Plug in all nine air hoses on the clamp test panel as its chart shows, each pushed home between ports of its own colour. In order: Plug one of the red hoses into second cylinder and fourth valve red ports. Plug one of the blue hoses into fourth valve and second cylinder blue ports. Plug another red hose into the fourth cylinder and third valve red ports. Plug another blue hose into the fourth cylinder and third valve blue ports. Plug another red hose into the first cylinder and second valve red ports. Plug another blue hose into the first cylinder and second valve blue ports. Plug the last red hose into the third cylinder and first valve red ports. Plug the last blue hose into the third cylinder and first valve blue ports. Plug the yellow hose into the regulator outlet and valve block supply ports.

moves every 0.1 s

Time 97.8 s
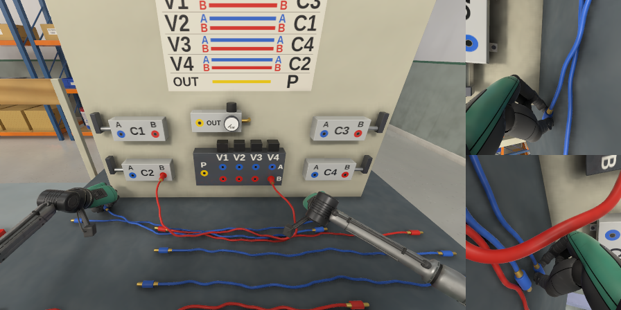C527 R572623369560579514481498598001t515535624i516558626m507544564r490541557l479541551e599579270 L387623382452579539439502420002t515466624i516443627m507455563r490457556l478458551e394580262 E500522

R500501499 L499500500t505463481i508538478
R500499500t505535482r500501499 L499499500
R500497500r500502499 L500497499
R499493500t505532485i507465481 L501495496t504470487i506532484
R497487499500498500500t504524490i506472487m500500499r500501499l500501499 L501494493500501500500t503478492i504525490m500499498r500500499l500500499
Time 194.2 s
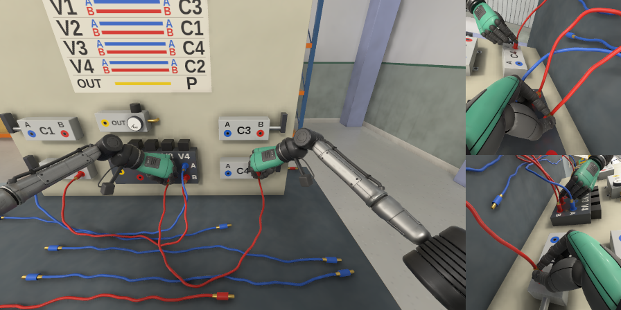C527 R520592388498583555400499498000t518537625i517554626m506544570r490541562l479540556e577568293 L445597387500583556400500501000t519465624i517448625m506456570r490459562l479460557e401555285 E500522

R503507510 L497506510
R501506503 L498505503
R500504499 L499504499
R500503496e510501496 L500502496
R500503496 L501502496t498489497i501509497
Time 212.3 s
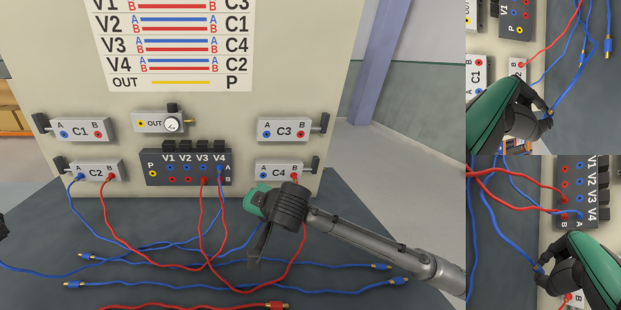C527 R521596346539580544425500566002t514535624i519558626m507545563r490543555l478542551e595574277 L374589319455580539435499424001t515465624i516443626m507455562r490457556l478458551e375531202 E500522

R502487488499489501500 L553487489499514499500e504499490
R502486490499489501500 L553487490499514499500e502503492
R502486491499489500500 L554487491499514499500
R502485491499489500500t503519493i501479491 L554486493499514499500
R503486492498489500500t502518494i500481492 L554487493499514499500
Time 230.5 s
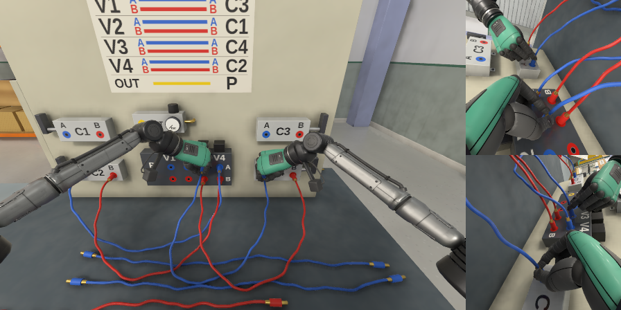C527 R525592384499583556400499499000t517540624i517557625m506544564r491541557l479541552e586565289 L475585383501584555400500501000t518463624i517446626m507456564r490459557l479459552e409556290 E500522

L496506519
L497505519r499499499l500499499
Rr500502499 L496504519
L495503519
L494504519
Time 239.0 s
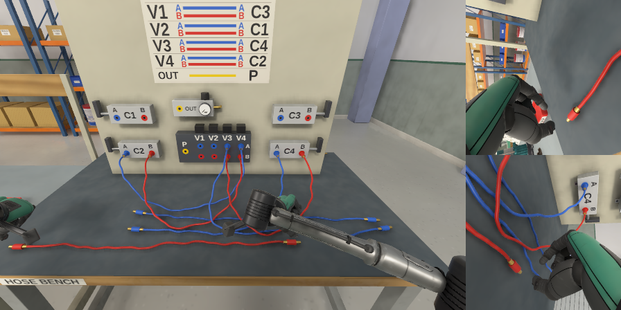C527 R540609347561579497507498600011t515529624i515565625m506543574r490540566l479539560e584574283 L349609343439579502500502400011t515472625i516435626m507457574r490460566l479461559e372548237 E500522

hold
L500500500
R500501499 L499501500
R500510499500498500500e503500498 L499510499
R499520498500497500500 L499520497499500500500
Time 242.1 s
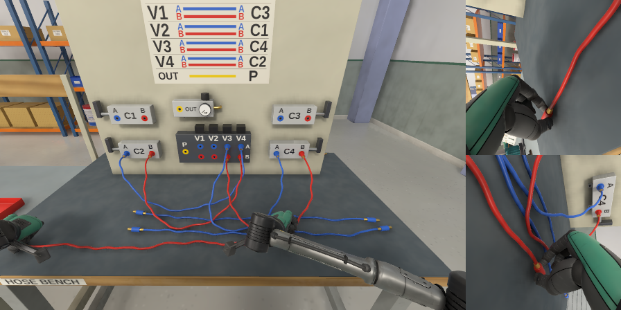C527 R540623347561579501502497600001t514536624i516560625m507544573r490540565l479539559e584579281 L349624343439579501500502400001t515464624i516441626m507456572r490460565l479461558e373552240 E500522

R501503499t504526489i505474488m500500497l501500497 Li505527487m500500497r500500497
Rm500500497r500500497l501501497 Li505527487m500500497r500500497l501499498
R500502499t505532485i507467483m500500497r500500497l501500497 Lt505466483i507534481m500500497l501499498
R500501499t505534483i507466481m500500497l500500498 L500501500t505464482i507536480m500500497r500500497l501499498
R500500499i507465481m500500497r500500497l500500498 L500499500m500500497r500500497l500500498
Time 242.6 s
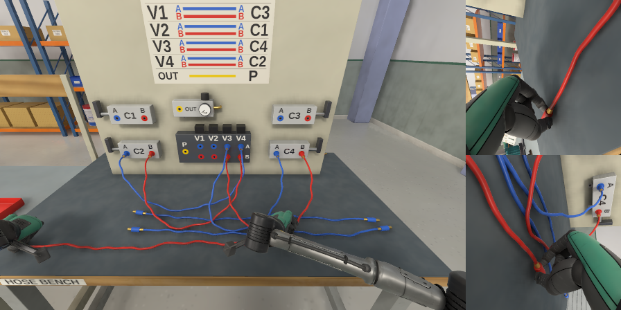C527 R540623347561579500503497600000t513537624i516559625m507544568r490540560l479539554e584579281 L349624343439579501500502400000t514464624i516441626m507456568r490460561l479459554e373552240 E500522

R501498500t506534482m500500497l500500498 L500498500m500500497l500500498
R501495500 L501494500t505467484i507533482m500500497r500499497l500500498
R500490499t506532484i506468483m500500497r500501498l500501498 L502489500t504474489i505526488m500500497l500499498
R500484496499497500500t505524490i504475489m500500497 L505480499500502500500t503482494i503518493m500500497r500499498l500499498
R501477492498492499500t504516494i503482493r500501498l500501498 L509469499500506500500t503483494m500499498r500499498
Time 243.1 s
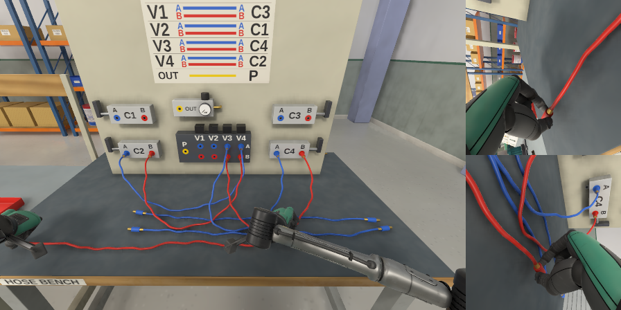C527 R540618346561579501499499600000t513537624i516560625m507544564r491541557l479541552e586577280 L350617342439579502498501400001t514465624i516441626m507456563r490459557l478459551e373550238 E500522

R502477485498487498500t504515495i503483494m500501498l500501499e520487496 L515461498500510500500l500499499
R503483475497484497500r499501499 L522458497500515499500t503480492i503520492r500498499
R503489470496482497500t504520492i502479491r499502499l500501500 L527460497499518499500
R501491470495482497500t504524490i502476489 L532463497499520500500t503476490i504523490
R498485480495482497500t505528488i503473487 L536468497499520500500t504473489i505527488
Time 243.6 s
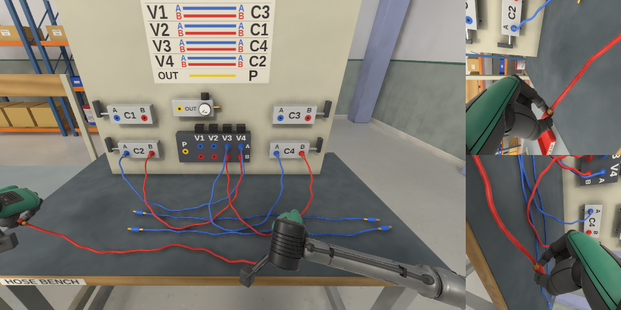C527 R541610335562577515472504596001t514536624i517559625m507545562r490542556l478542551e598572275 L362599342442579518472501404001t514464624i516441626m507455563r490457556l478458551e371541229 E500522

R495476493495482497500t506531486i505470485 L538471498499520499500t505470486i506530485
R493469504496481497500t507534483i506467482 L539472498499520499500t506467484i503533482
R493468508496481497500t506531486i506471485 L540472498499520499500t508464481i506536479
R493468509496482497500t505527488i505474487e506480503 L540471498499520499500i507536480
R493467509496482497500t506530486i506470485 L540470497500519499500
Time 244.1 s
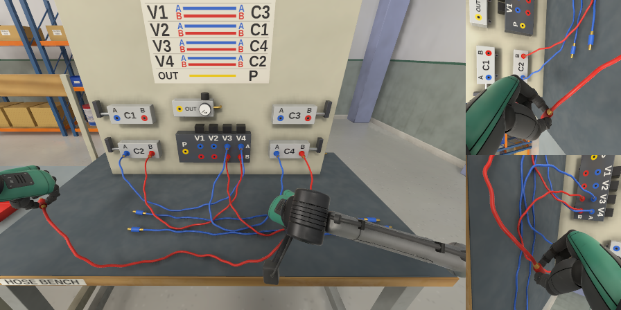C527 R537594336559574532439514578001t514536624i516559625m507545562r490543556l478542551e603564275 L385582341453580538437500422000t512463624i516441626m507455563r490457556l478458551e371537224 E500522

R493467509495481497500t507534483i507468482 L540470497500519500500t509465482
R492468509495481498500t507535482i507466481 L540471498499520500500
R492468509496482498500 L540470498499520499500
R492468508496482497500 L539470498499520499500
R491467505496481497500 L539470498499520499500
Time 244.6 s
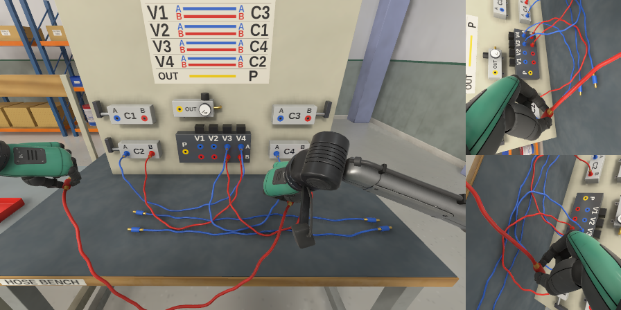C527 R533576341550574545418524552001t514536624i516559625m507545562r490543556l478542551e604555277 L406566340469580551414499449000t513463624i516441626m507455563r490457556l478458551e371538227 E500522

R490467503496481498500 L540470498499520499500
R489468501496482498500 L540470498499520499500
R487468499496482497500 L540471499499520499500
R484470496496481497500 L541474500499520499500e506507533
R481472494496481497500 L543476500499519500500
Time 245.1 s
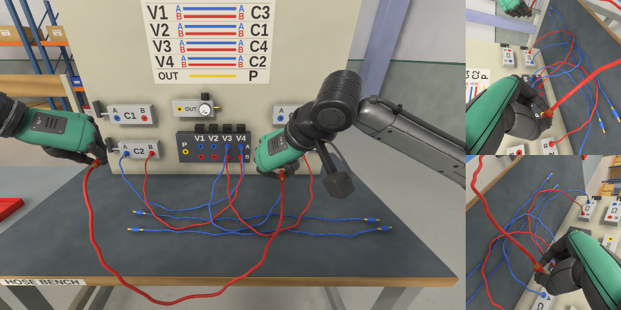C527 R525560341536575555407531519000t514536624i516559625m507545562r490543556l478542551e600548282 L429551340490581558401499483000t513463624i516441626m507455563r490457556l478458551e373543241 E500522

R478477495496483497500 L542479500500516500500t509464482
R475483498497487498500t506532484i506469483e482488514 L540484501499511500500t509467484i506533483r499499500
R475490501498492499500t506529487i506472486 L534490502499506500500t509466482i507534481
R479494504t506530486i506470485 L526495503t508472488i505528487
R485497504500499500500t505529487i505471486 L516497502501501499500t505480493i503520492m500499499r500499499
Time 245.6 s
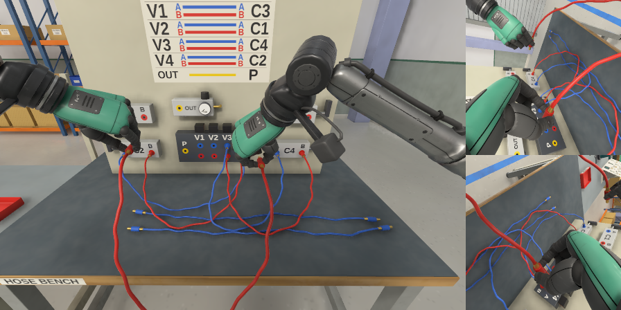C527 R513553341529577557406534502001t514536624i516559625m507545562r490543556l478542551e591543288 L447545341498581558400499498001t518464624i516441626m507455563r490457556l478458551e379544257 E500522

R493499502t504521492i504479491r500501499l500500499 L507499500t503483494i503517493r500500499
Rt504516495i503483494 L502499499t501483493
Lt500482493
Ri501483493
B500501500
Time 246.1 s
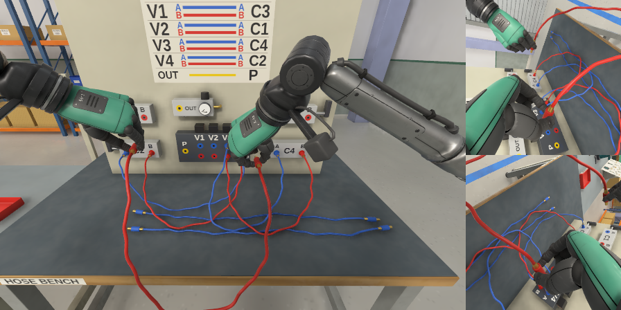C527 R512553341529577558406534501002t515535625i517559625m507545562r490543555l478542550e589543289 L448545341499581559400500498002t518464624i516441626m507454562r490457555l478458550e379544258 E500522

B504504500
B511509500
B518514500
L497503504499500500500 B524519500
Lt499482494i503518493m500501501 B530524500
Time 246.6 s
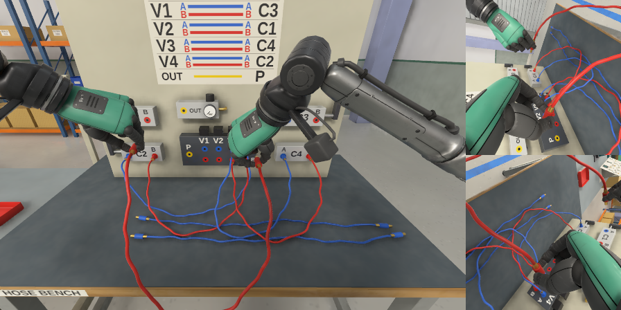C527 R512553341528577558406534502002t515535625i517559625m507545562r490543555l478542550e591543288 L448545341498581559400499498002t518464624i516441626m507454562r490457555l478458550e380544257 E500522

B534527500
B536529500
B538530500
B538530500
B536529500
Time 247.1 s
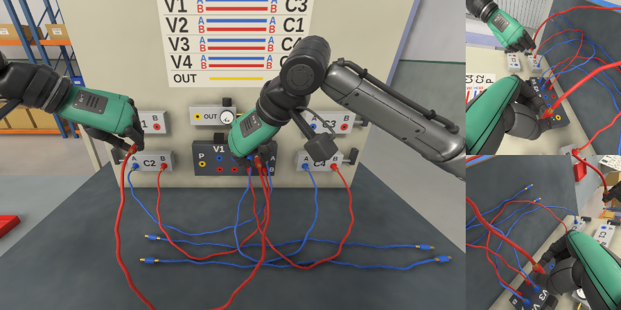C527 R512553341529577558406534501002t515535625i517559625m507545562r490543555l478542550e591543287 L448545341499581558400499498002t515465625i516441626m507455563r490457555l478458550e381544256 E500522

B533526500
B529523500
L502498498 B523519500
B517514500
B510508500
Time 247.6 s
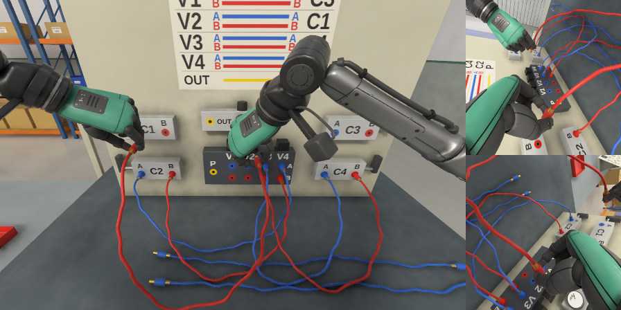C527 R512553341529577557406534501002t515535625i517559625m507545562r490543555l478542550e591542288 L448545341499581558400500498002t515465625i516441626m507455563r490457555l478458550e380544257 E500522

hold
hold
hold
Rt503518493i502484494r500500501l500500501
hold
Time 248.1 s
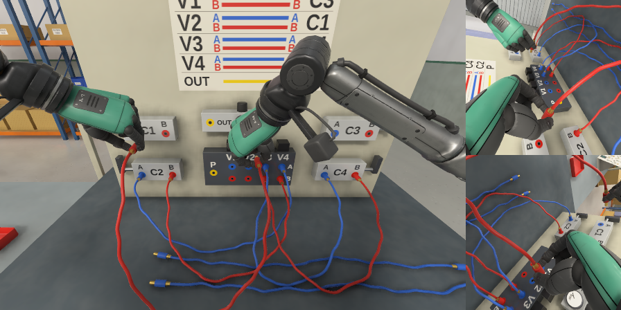C527 R512553341529577558406534502002t515535625i517559625m507545562r490543555l478542550e589543289 L448545341499581558400499498002t515465625i516441626m507455563r490457555l478458550e379544259 E500522

hold
hold
hold
hold
R500509507 L500502507
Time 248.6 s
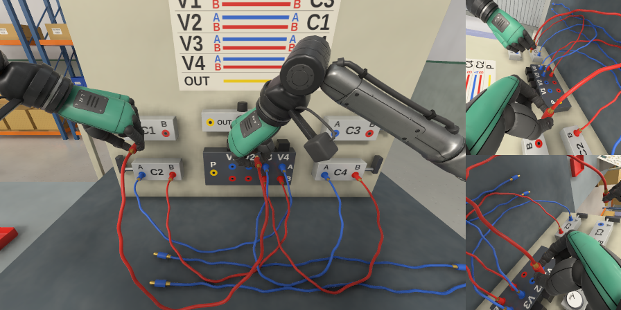C527 R512553341529577558406534502002t515535624i517559625m507545562r490543556l478542551e589543289 L448545341499581558400499498002t515465625i516441626m507455563r490457555l478458550e379544258 E500522

R499519515 L500504516
R497529524 L500506524
R496533529 L501507528
R495535530t502519493i502482493l501500500 L501507530
R494536529t503523491i503478490 L501506530
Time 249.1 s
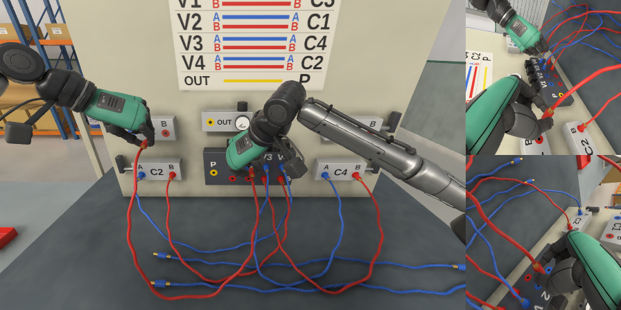C527 R510569355529577557406534502002t515535624i516559625m507545562r490543556l478542551e586549290 L448548355499582558400499498002t515465624i516441626m507455563r490457555l478458550e384546266 E500522

R498537527501500500500t503526489i504475488 L501505530t501478491i504522491r500500501
R502539525t504530487i504472486 L501506530t502475489i505525489
R505539525t506532484i501469483 L501507529t503471487i506528487
R506537526t509535482i504466480 L500508529t504468485i506532484
R506531527i506467481 L500508526t504466482i507535481
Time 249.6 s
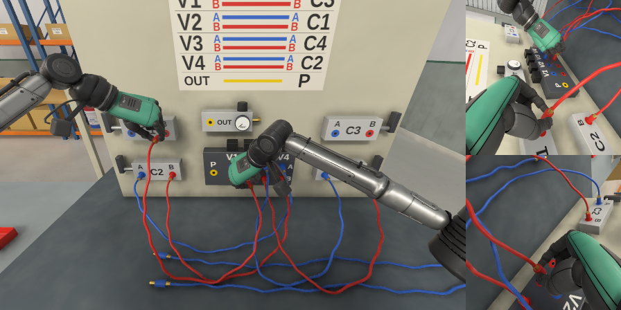C527 R511588368529577557406534502000t511536624i517558625m507545562r490543556l478542551e582557291 L448552369499581558400499498001t514464624i516441625m507455563r490457556l478458551e393547276 E500522

R504524526t511535482 L500508522t505464481i508536480e511498510
R502516521 L500506516501500499500t505467483i506533482r500500499
R501509515 L500504511t505475490i504527488m499499499
R500503508 L500502505t505482493i503520492
R500500503501500500500t508529487i505473487r500500499 Lt505484494i502518493
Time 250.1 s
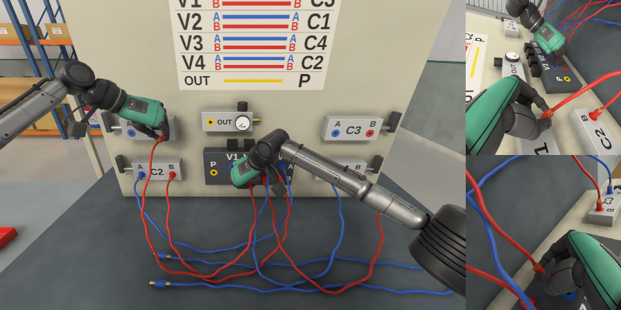C527 R512596378529577557406534502001t514536624i516558625m507545562r490543556l478542551e577559292 L448555377499581559400500498001t512464624i515441626m506454562r490457555l478458550e397547280 E500522

Rt506522492i504481492m500501499l500500499
Rt504517494i502485494 Lm500501501
Ri501484494m499500500
Rm500499501
hold
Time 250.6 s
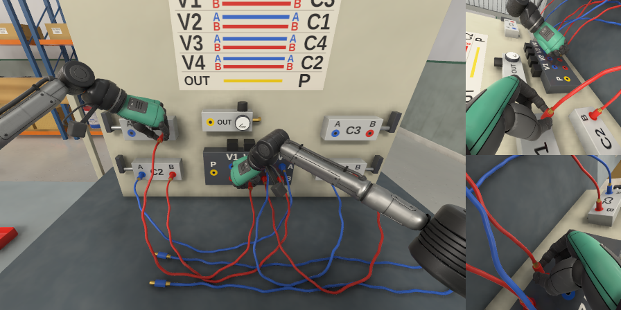C527 R512596378529576558406534502002t516536624i516559625m506545562r490543555l478542550e577559292 L448555377499581559400500498001t514464624i516441626m506455563r490457555l478458550e397547280 E500522

hold
hold
hold
R498499504498497501500 L500498505495498500500
R497499508497494501500t501517494l500500501 L500498510491497500500
R498499507498496501500 L501498508493498500500t504481493i504520492
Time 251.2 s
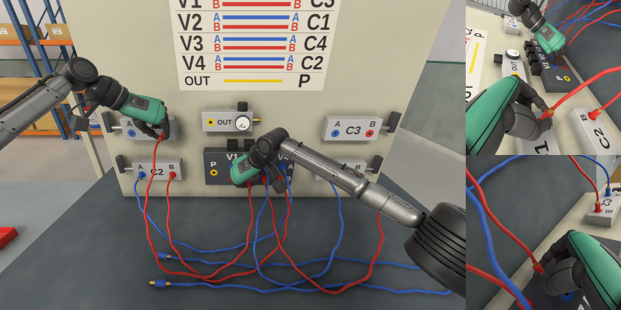C527 R511596379526578557406533497001t516536624i516559625m507545562r490543555l478542550e575559293 L448554379498585553400500496001t514464624i516441626m506455563r490457555l478458550e401545283 E500522

L501499503t504482494i503518493
R500499500
R500499499500500500500
hold
L500500500
